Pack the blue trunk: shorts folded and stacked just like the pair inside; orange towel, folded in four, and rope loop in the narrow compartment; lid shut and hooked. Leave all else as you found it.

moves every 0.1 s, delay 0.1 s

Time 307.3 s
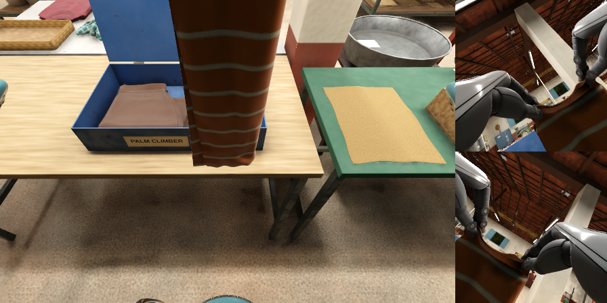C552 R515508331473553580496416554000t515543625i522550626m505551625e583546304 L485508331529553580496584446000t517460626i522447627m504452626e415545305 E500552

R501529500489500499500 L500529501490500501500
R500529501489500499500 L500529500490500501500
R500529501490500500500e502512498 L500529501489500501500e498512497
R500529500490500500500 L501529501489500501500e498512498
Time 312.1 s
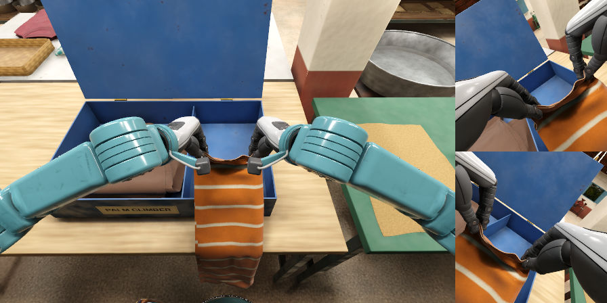C552 R515600326477597512493486599000t515544624i522551626m505551625e593587279 L485600326523597511492513401000t517459626i522447626m504452626e406587282 E500552

hold
hold
hold
hold
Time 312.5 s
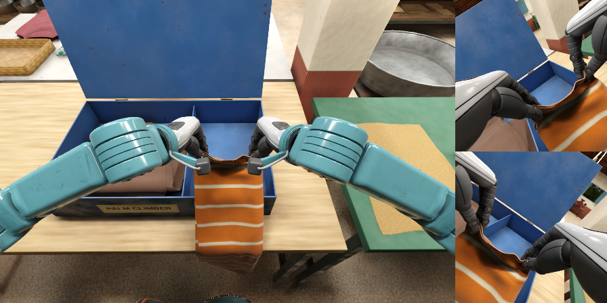C552 R515600326477597512493486599000t515544624i522551626m505551625e593588280 L485600326524597512492514401000t517459626i522447626m504452626e406587282 E500552

hold
hold
hold
hold
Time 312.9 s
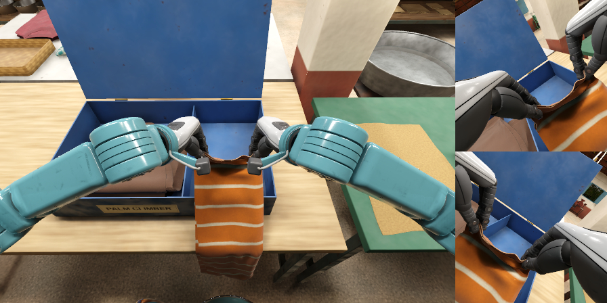C552 R515600326477597512493486599000t515544624i522551626m505551625e593588280 L485600326523597512492514401000t517459626i522447626m504452626e405587282 E500552

hold
hold
hold
hold
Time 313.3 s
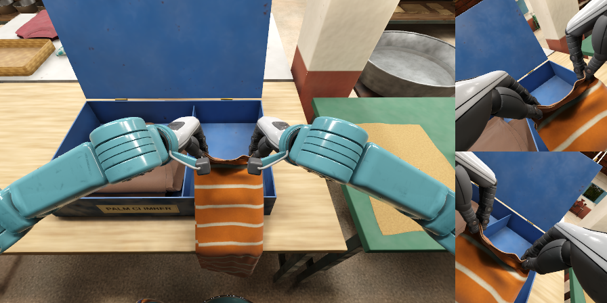C552 R515600326477597512493486599000t515544624i522551626m505551625e593588280 L485600326523597512492514401000t517459626i522447626m504452626e405587283 E500552

hold
hold
hold
hold
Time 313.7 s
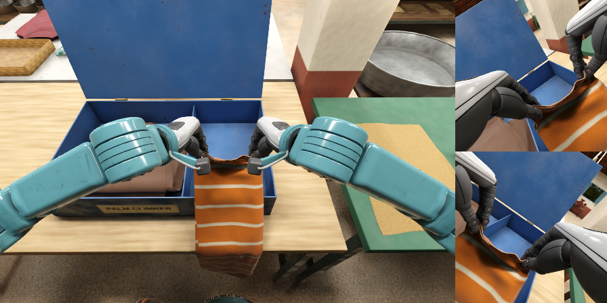C552 R515600326477597512493486599000t515544624i522551626m505551625e593588280 L485600326523597512492514401000t517459626i522447626m504452626e405587283 E500552

hold
hold
hold
hold
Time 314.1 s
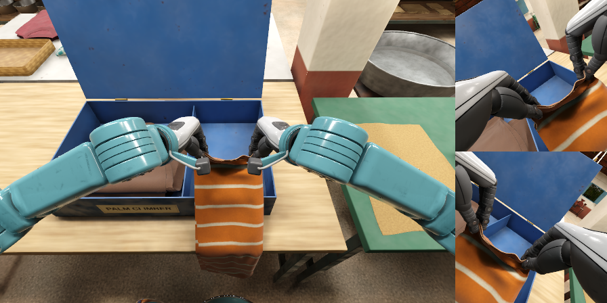C552 R515600326477597512493486599000t515544624i522551626m505551625e593588280 L485600326523597512492514401000t517459626i522447626m504452626e405587283 E500552

hold
hold
hold
hold
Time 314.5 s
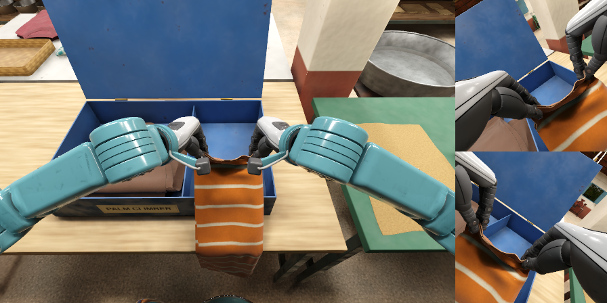C552 R515600326477597512493486599000t515544624i522551626m505551625e593588280 L485600326523597512492514401000t517459626i522447626m504452626e405587283 E500552

hold
R500501502 L500501503
R500502505 L500502505
R499504509 L499503509
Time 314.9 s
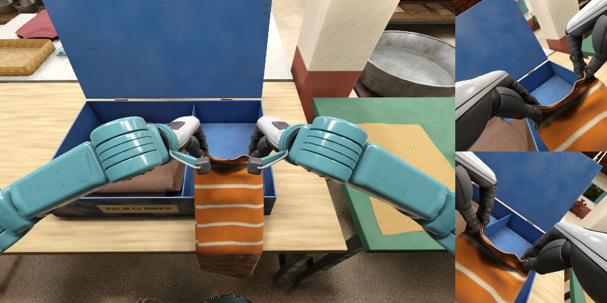C552 R515600327477597512493486599000t515544624i522551626m505551625e593588280 L485600327524596512492514401000t517459626i522447626m504452626e406587283 E500552

R499505513501500500500 L499505512501500500500
R499506515 L499506515
R499506516 L499507516
R499507517501500501500 L499507517501500500500
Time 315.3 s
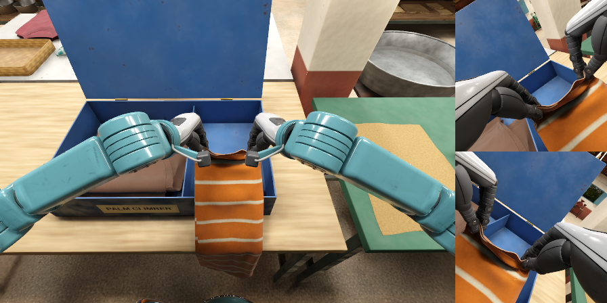C552 R514602332477597513493485599000t515544624i522551626m505551625e592588280 L484602332523596512492514401000t517459626i522447626m504452626e405587283 E500552

R499507518 L499507518
R499508517501500500500 L499508517
R499508517 L499508517501500500500
R499508517501501500500 L499508517502499500500
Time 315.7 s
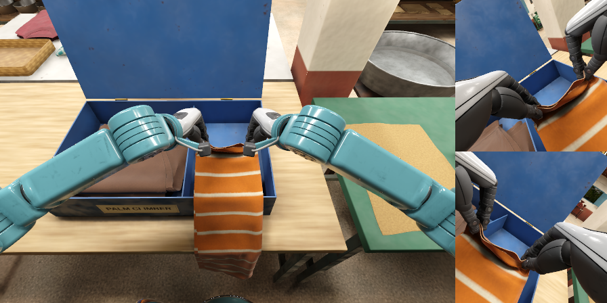C552 R514605339477596514493484599000t515544624i522551626m505551625e591588281 L484606339523596513492515401000t517459626i522447626m504452626e406587283 E500552

R499508517 L499508517
R499508516502500500500 L499508516
R500508516 L499508516501500499500
R500509516 L500509516
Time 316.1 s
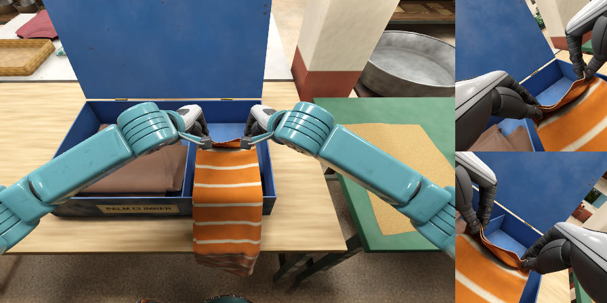C552 R514609346477596515494483598000t515544624i522551626m505551625e589588282 L484609347523596515493517402000t517459626i522447626m504452626e407587283 E500552

R500510516501500501500 L500510516502500500500e502498503
R499510515502500501500 L499510516
R499510515e497499503 L499510515502500500500
R500511515502500500500 L500511514
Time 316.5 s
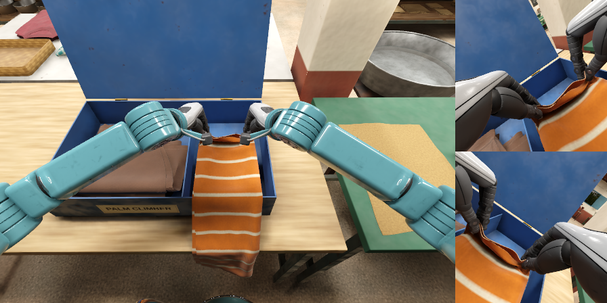C552 R513613353476596517493481598000t515544624i522551626m505551625e588588282 L484613353524596517493519402000t517459626i522447626m504452626e408587284 E500552

R501511515 L500512515501500500500
R501512515 L500511515502500500500
R500511515502500500500 L500511515
R500511515 L500511515
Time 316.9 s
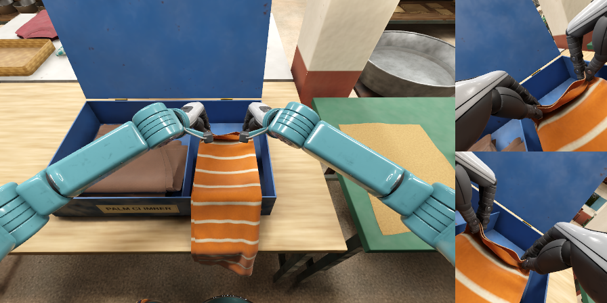C552 R514618360476595518493480598000t515544624i522551626m505551625e586588283 L484617360524595519493521403000t517459626i522447626m504452626e410587285 E500552

R500511515 L500511515502500500500
R500510515502501501500 L500510515
R500510515 L500510515
R500510515502500500500 L500509516502500500500
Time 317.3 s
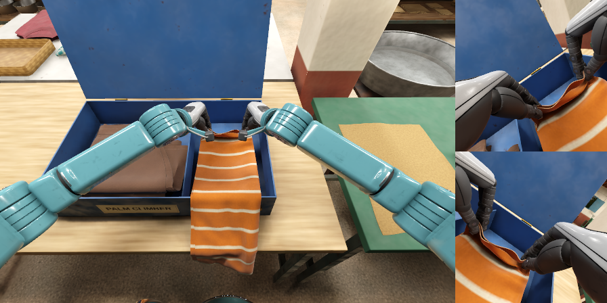C552 R514622366476595521494477597000t515544624i522551626m505551625e583589284 L484622366524595520492523403000t517459626i522447626m504452626e413588286 E500552

R500509516 L500509516
R500508517502500500500 L500509517502500500500
R500507517 L499508517
R500507517502500500500 L500507516502500499500
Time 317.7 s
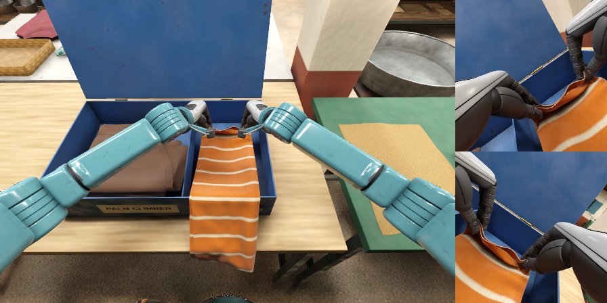C552 R514626373476594523494475597000t515544624i522551626m505551625e579589286 L484626373524594523492525403000t517459626i522447626m504452626e417588288 E500552

R500507517502500501500 L500507517
R500507517502500500500 L500507517502500500500
R500507517502500500500 L500506517502500500500
R500506515 L500506515502500500500
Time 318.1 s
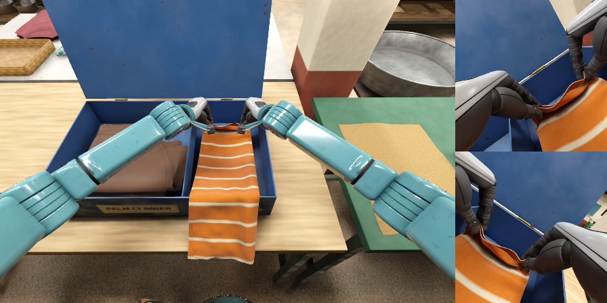C552 R514629380476594525493473596000t515544624i522551626m505551625e575588289 L484629380525594525492527404000t517459626i522447626m504452626e421587290 E500552

R500505513502500500500 L499504514502499500500
R500503510 L500503511
R500502507 L500502507501500500500
R500501504 L500502503
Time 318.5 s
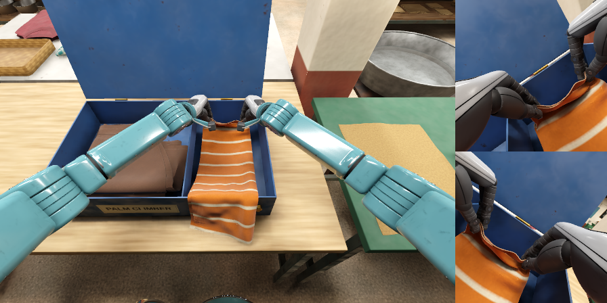C552 R514631385476593527493471595000t515544624i522550626m505551625e571586291 L484631386524593527493529405000t517459626i522447626m504452626e425586292 E500552

L500501501
R500500500
hold
hold
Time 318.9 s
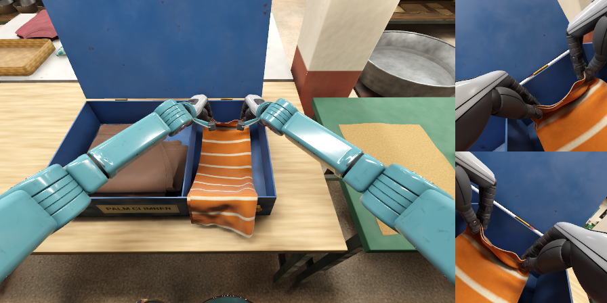C552 R514631386476593527493471595000t515544624i522550626m505551625e570586291 L484631386525593527493530405000t517459626i522447626m504452626e426586292 E500552

hold
hold
hold
hold
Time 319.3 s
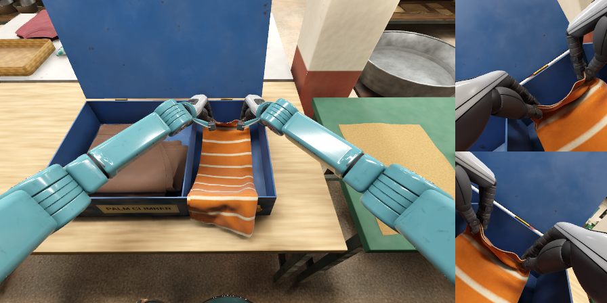C552 R514631386476593527493471595000t515544625i522550626m505551625e570586291 L484631386525593527493530405000t517459626i522447626m504452626e426586292 E500552

hold
hold
hold
hold
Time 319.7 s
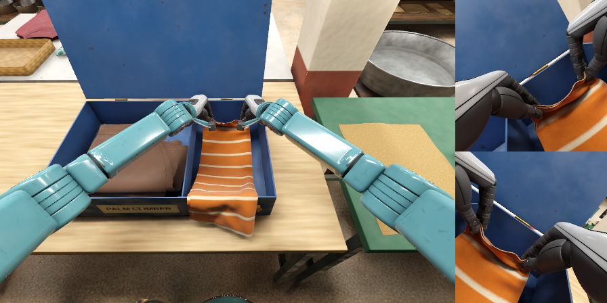C552 R514631386476593527493471595000t515544625i522550626m505551625e570586291 L484631386525593527493530405000t517459626i522447626m504452626e426586292 E500552

hold
hold
hold
hold
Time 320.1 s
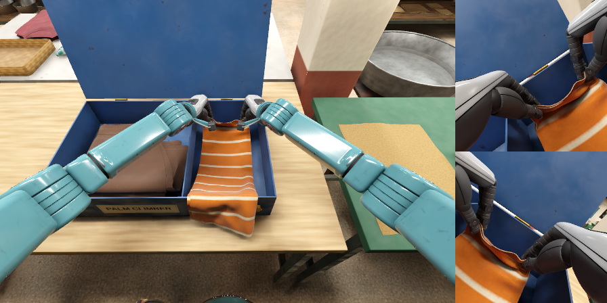C552 R514631386476593527493471595000t515544624i522550626m505551625e570586291 L484631386525593527493530405000t517459626i522447626m504452626e426586292 E500552

hold
hold
hold
hold
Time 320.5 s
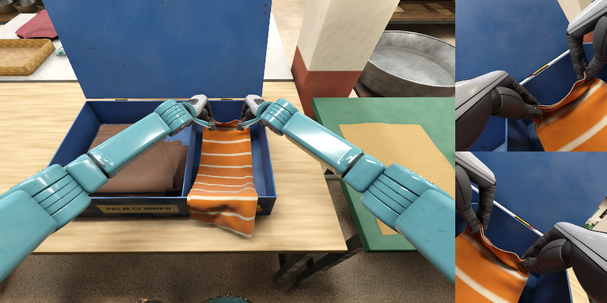C552 R514631386476593527493471595000t515544625i522550626m505551625e570586291 L484631386525593527493530405000t517459626i522447626m504452626e426586292 E500552

hold
hold
hold
R500498501 L500498501
R501496502e502496503 L500496503
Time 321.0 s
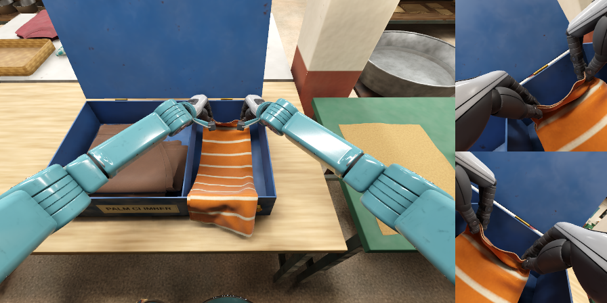C552 R514631386476593527493471595000t515544625i522550626m505551625e570586291 L484631386525593527493529405000t517459626i522447626m504452626e426586292 E500552

R501493504501500501500e502494504 L501493504
R501490506 L501490505501500500500
R501488506501501500500 L501488506
R501487506501500500500 L501487507501500500500
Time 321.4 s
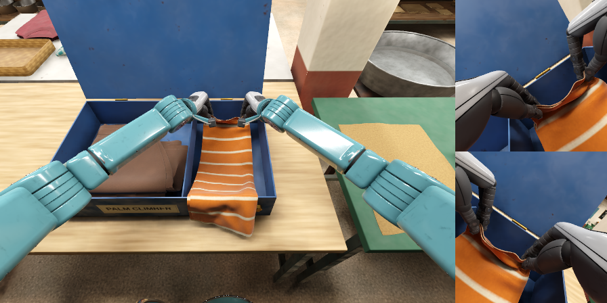C552 R514628388475593527494470595000t515544625i522550626m505551625e571584292 L484628388525593527493530405000t517459626i522447626m504452626e427584293 E500552

R501486506502500500500 L501486506501500500500e498492506
R502486506 L501486505502500500500
R501486504501500500500 L501486504
R501485503 L501485503501500500500
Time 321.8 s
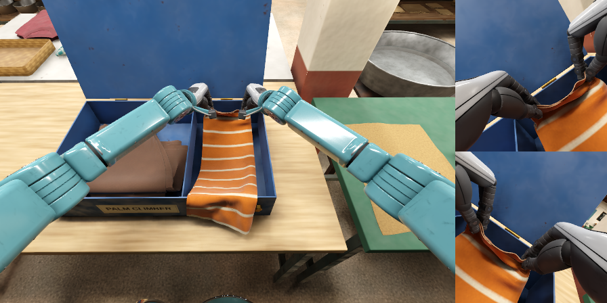C552 R515623390476593529494468595000t515544625i522550626m505551625e571582294 L485623390525592529493532405000t517459626i522447626m504452626e426581295 E500552

R501485502501500500500 L501485502501500500500
R501486502 L501486501
R501486501501500501500 L501486501501500500500
R501485501 L501485502
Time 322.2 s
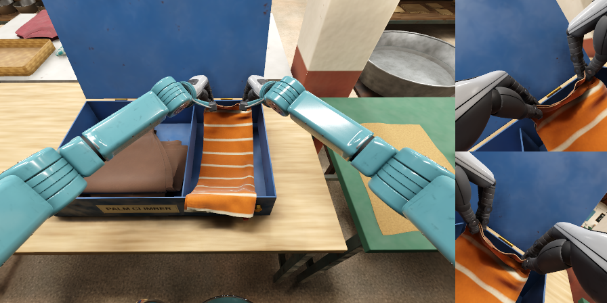C552 R515617391476592530494467594000t515544625i522550626m505551625e572580295 L485616391525592530493533406000t517459626i522447626m504452626e426580296 E500552

R501485501501500500500 L501484502501500500500
R501485502 L501484501
R501485501501500500500 L500486501
R501485501 L500485501501500500500
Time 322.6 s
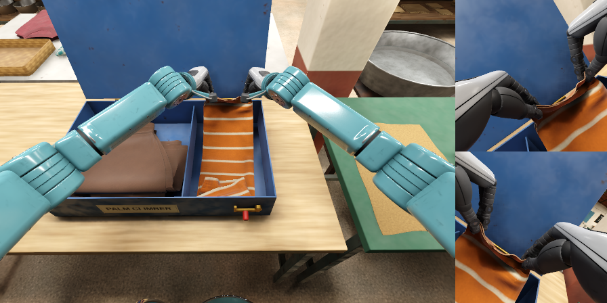C552 R515610392475592531494466594000t515544625i522550626m505551625e574578296 L486610392525592532493534406000t517459626i522447626m504452626e425578298 E500552

R500485501501500500500 L501485500
R500484501 L501485500
R500484500501500500500 L500485500501500499500
R501485500e505493503 L500485500
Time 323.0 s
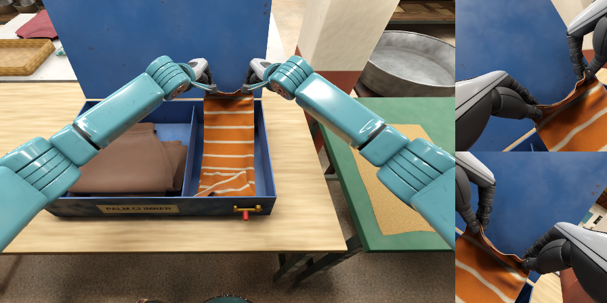C552 R516604392476591532494465594000t515544625i522550626m505551625e575576297 L486604392525591532493535407000t517459626i522447626m504452626e424576299 E500552

R501486500501500500500e505492503 L500485500501500500500e497492503
R500485500 L501484501
R500485500501500501500 L501484500501500500500
R500485500 L501486499
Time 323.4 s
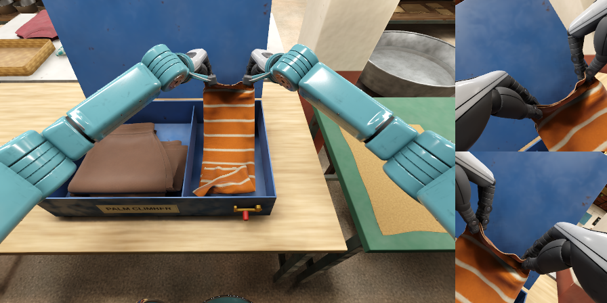C552 R516598392475591534494464593000t515544625i522550626m505551625e576573298 L486597392525591534493536407000t517459626i522447626m504452626e423573300 E500552

R500484500501500500500 L500485500501500500500
R500484500502500500500 L500485500501500500500
R500486500 L500485500501500500500
R500486500501500500500 L500485500501500500500
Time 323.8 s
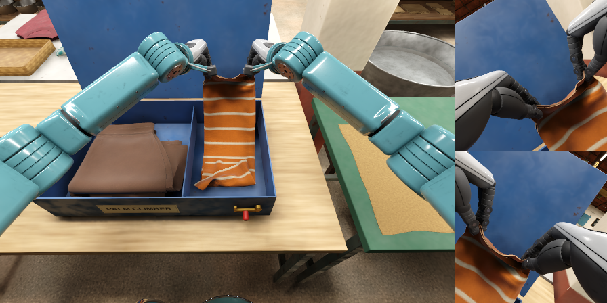C552 R516591392475590535494462592000t515544625i522550626m505551625e577571299 L486591392525590535493538408000t517459626i522447626m504452626e423571301 E500552

R500485500501500500500 L500484500501500500500
R501484500 L500485500501500500500
R501485499501500500500 L500485500501500500500
R500485500 L500486500501500500500
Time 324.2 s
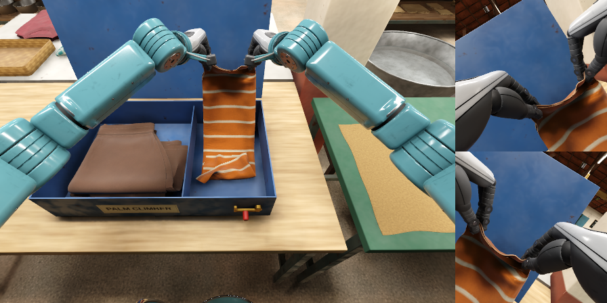C552 R516585392475590536494461592000t515544625i522550626m505551625e578569299 L486585392525590536493539408000t517459626i522447626m504452626e422569302 E500552

R500486500501500500500 L500486500501500500500
R500488500 L500488500501500500500
R500492500501500500500 L500491500
R500494500 L500494500
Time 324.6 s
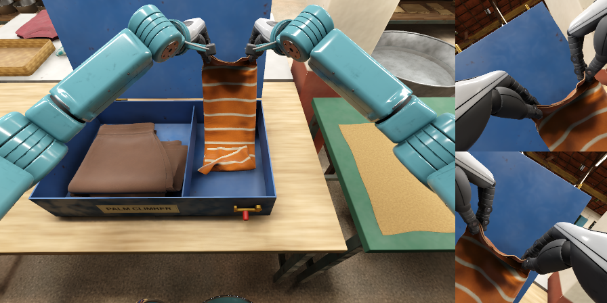C552 R516579392475589537494460591000t515544625i522550626m505551625e578567300 L486579392525589537493540409000t517459626i522447626m504452626e422567302 E500552

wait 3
L500500500
hold
hold
R500499498 L500499498501500500500
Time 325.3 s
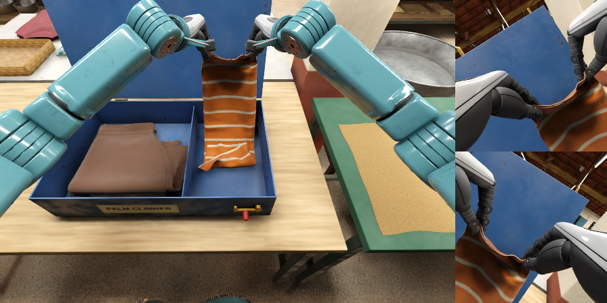C552 R516577392475589538494459591000t515544625i522550626m505551625e578566300 L486577392525589537493540409000t517459626i522447626m504452626e422566303 E500552

R500497496 L500497496
R500495493501500500500 L500496493501500500500e493499499
R500494491 L500494490
R500494489502500501500 L500493488501500500500
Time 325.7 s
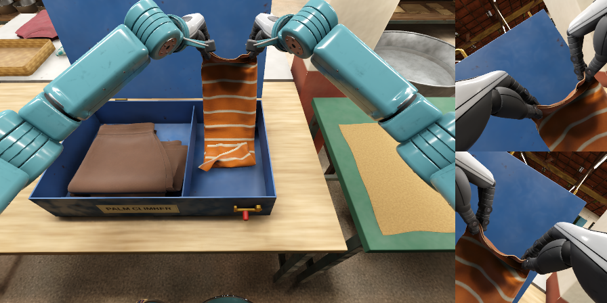C552 R516576390475589539494459591000t515543625i522550626m505551625e579566300 L486576390525589539493541409000t517459626i522447626m504452626e421566302 E500552

R500492487 L500492488502500500500
R500492486501500500500e508499497 L499492487
R500491487501500500500e508497498 L500492487501500499500
R499491487502500500500 L500492487501500499500
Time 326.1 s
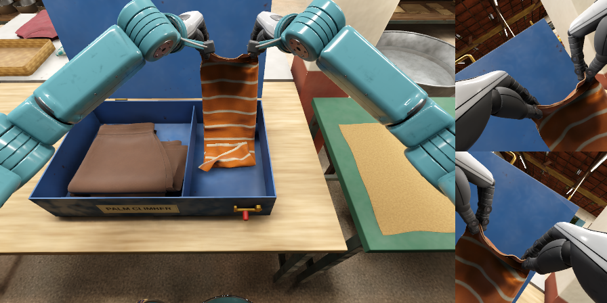C552 R516573385475588540494457590000t515543625i522550626m505551625e582567299 L486573385525588541493543410000t517459626i522447626m504452626e418567301 E500552

R500492487 L500492487501500500500
R500491488502500500500 L500491487502500500500
R500491488 L500491487
R500491487501500500500 L500491488501500500500
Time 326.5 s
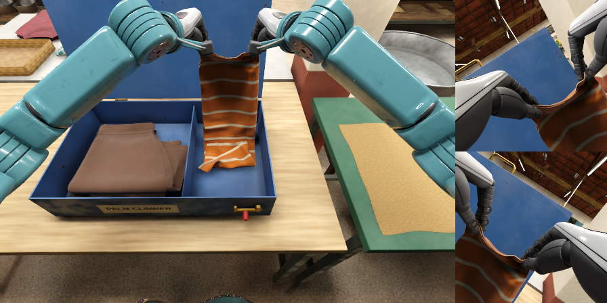C552 R516569379475587543494454589000t515543625i522550626m505551625e585567298 L486569379526587543494546411000t517459626i522447626m504452626e415567300 E500552

R500491487501500500500 L500491488501500500500
R500491488502500500500 L500491488502500500500
R499491488 L500491487502500500500
R500491487501500500500 L499491487
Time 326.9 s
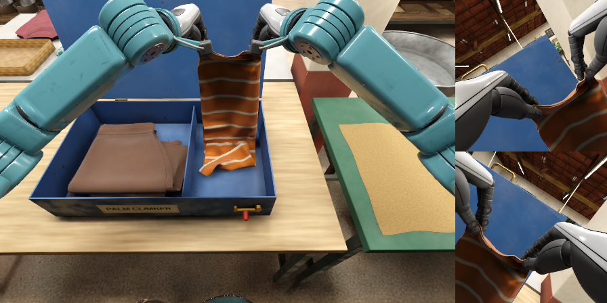C552 R516565374475586545494453588000t515543625i522550626m505551625e586567297 L486565374526586545494548412000t517459626i522447626m504452626e413567299 E500552

R500491487502500500500 L499491488501500500500
R500491488 L500491488502500500500
R500491488502500500500 L501490488
R500490488 L500491488502500500500
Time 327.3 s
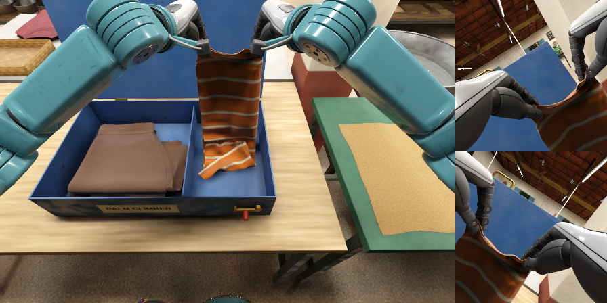C552 R516561368475585547494450586000t515543625i522550626m505551625e588567296 L486561369526584547494550413000t517459626i522447626m504452626e412567299 E500552

R500490488502500501500 L500490488
R499490488 L500490488501500500500
R499491488501500500500 L500490488502500500500e496495500
R500490488502500500500 L500490488502500500500
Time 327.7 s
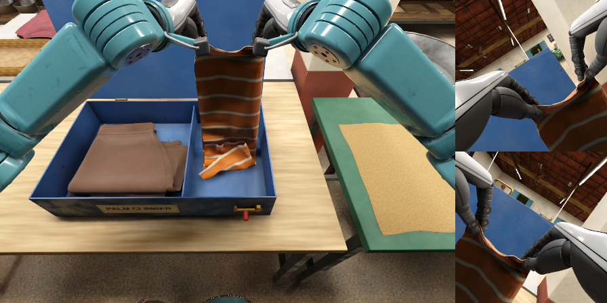C552 R516557364474583549495448586000t515543625i522550626m505551625e589567296 L486557364526583548494552415000t517459626i522447626m504452626e411566299 E500552

R500490489e504494501 L500490488
R500491490501500500500 L500491489501500500500
R500492491501500500500 L500493491
R500494493501500500500 L499494493501500500500
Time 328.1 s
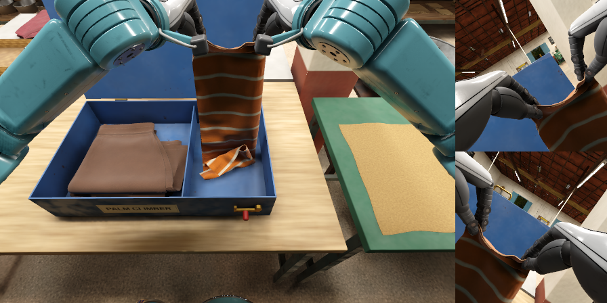C552 R515553359474582550495447584000t515543625i522550626m505551625e590565296 L486553359526582550494554416000t517459626i522447626m504452626e410565299 E500552

R500496495501500500500 L500495495
R500498498 L500497498501500500500
hold
hold
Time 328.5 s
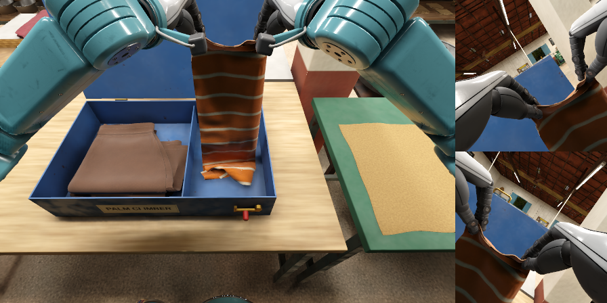C552 R516552358474582551495446584000t515543625i522550626m505551625e590564296 L486551358526582551494555416000t517459626i522447626m504452626e410564299 E500552

hold
hold
hold
hold
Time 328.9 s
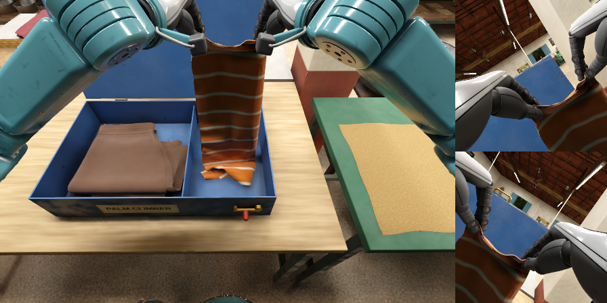C552 R515552358474582551495446584000t515543625i522550626m505551625e590564297 L486551358526582551494555416000t517459626i522447626m504452626e410564299 E500552

hold
hold
R500498499 L500499499
R500497498501500500500 L500497498
R500495496 L500495496501500500500
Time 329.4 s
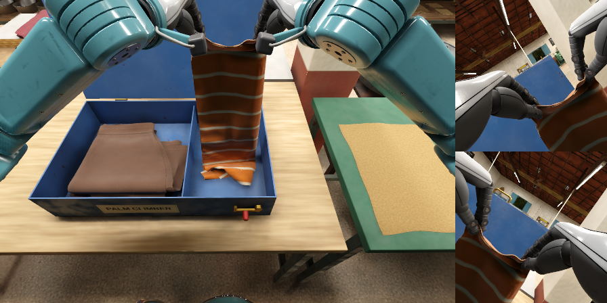C552 R515551358474582551495446584000t515543625i522550626m505551625e590564297 L485551358526582551494554416000t517459626i522447626m504452626e410564299 E500552

R500494495501500500500 L500493495
R500492494502500500500 L500492494502500500500
R500491493 L500491493
R500490493501500500500 L500491493502500500500
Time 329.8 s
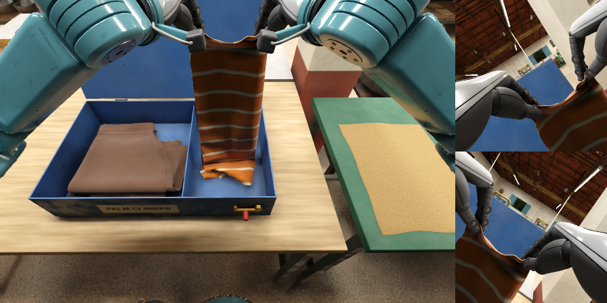C552 R515548355474581553494444583000t515543625i522550626m505551625e590563297 L485548355526581553494556418000t517459626i522447626m504452626e410563300 E500552

R499490493501500500500 L500491493
R500490493502500500500 L500491493501500500500
R500490493 L500490493501500500500
R500491493502500500500 L500490493502500500500
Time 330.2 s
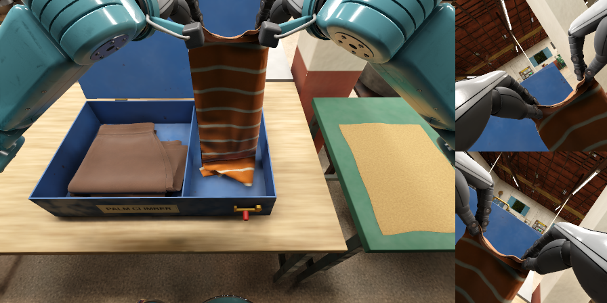C552 R515544352474580555494442581000t515543625i522550626m505551625e590562298 L485544353526580554494558419000t517459626i522447626m504452626e410562300 E500552

R499491494 L499491494
R500492494502500500500 L499492494501500500500
R500492495 L500492495501500500500
R500494496 L501494496
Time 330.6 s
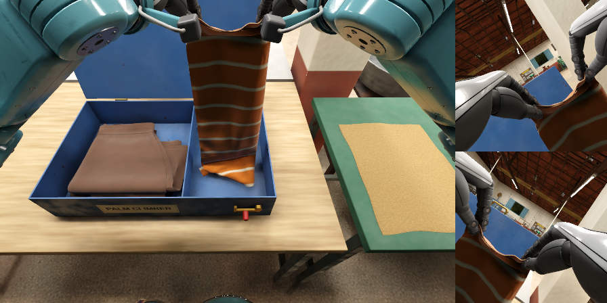C552 R515541350474578556494440580000t515543625i522550626m505551625e589560298 L485541350526579556494559420000t517459626i522447626m504452626e411560301 E500552

R500496497 L500496497501500500500
hold
hold
hold
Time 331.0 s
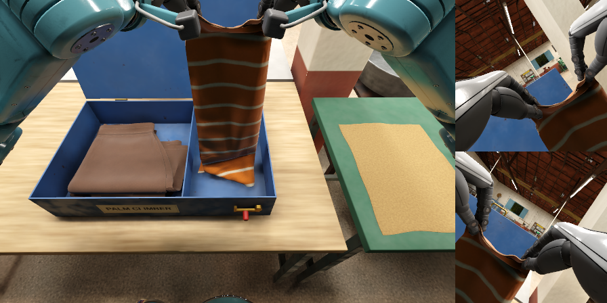C552 R515539349474578557494440580000t515543625i522550626m505551625e589559299 L485539349527578557494560420000t517459626i522447626m504452626e411559301 E500552

hold
hold
hold
hold
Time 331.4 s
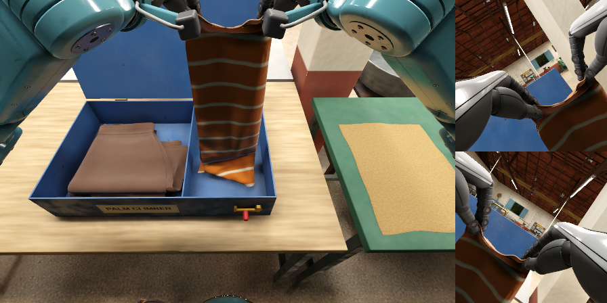C552 R515539349474578557494440580000t515543625i522550626m505551625e589559299 L485539349526578557494560420000t517459626i522447626m504452626e411559301 E500552

hold
hold
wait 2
R500499499501500501500 L500499500
R499497498 L500497498501500499500e497496500
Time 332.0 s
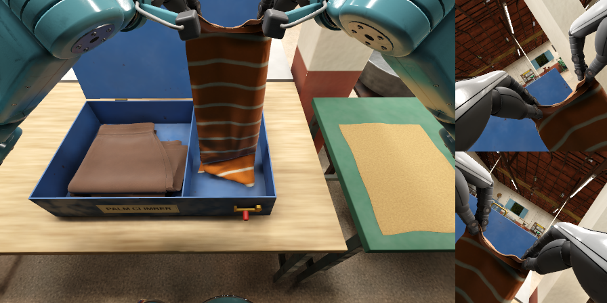C552 R515539349474578557494440580000t515543625i522550626m505551625e589559299 L485539349526578557494560420000t517459626i522447626m504452626e411559301 E500552

R499494495502500500500 L499494495502500499500e497495500
R498490492503500500500 L498490492503500500500
R498486489504500500500 L498486489504500500500
R498483488505500500500 L498483487505500500500
